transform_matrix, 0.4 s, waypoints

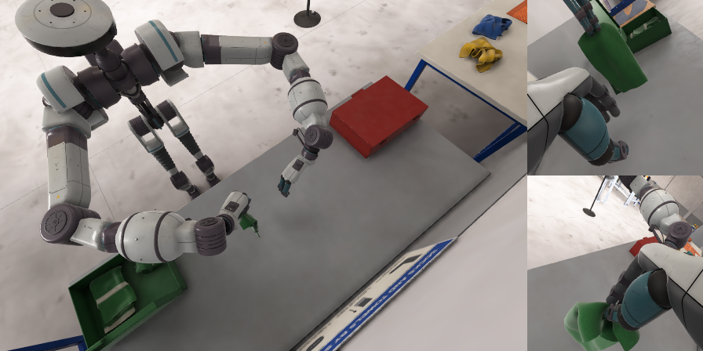R 721 77 1108, -5 9 -99, -46 88 10, 0, tips 22 43 153, 28 64 155, 7 61 154. L 714 315 986, 5 -17 -98, -26 95 -18, 45, tips 22 -25 153, 30 -91 155, 6 -91 155. Base. Camera 1030 34 1988, -38 20 -90, 59 80 -7
right matrix: -0.889 -0.456 -0.047 0.721 -0.458 0.884 0.094 0.077 -0.001 0.105 -0.994 1.108; gripper: 0.000; thumb: 0.022 0.043 0.153; index: 0.028 0.064 0.155; middle: 0.007 0.061 0.154
left matrix: -0.964 -0.260 0.053 0.714 -0.266 0.948 -0.175 0.315 -0.005 -0.183 -0.983 0.986; gripper: 0.045; thumb: 0.022 -0.025 0.153; index: 0.030 -0.091 0.155; middle: 0.006 -0.091 0.155
base: 0.000 0.000 0.000

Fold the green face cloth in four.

right matrix: -0.788 -0.613 -0.059 0.716 -0.616 0.784 0.074 0.073 0.001 0.095 -0.996 1.118; thumb: 0.026 0.076 0.140; index: 0.029 0.043 0.145; middle: 0.006 0.052 0.149
left matrix: -0.970 -0.235 0.057 0.711 -0.242 0.946 -0.214 0.315 -0.003 -0.221 -0.975 0.992; thumb: 0.021 -0.025 0.153; middle: 0.006 -0.091 0.154
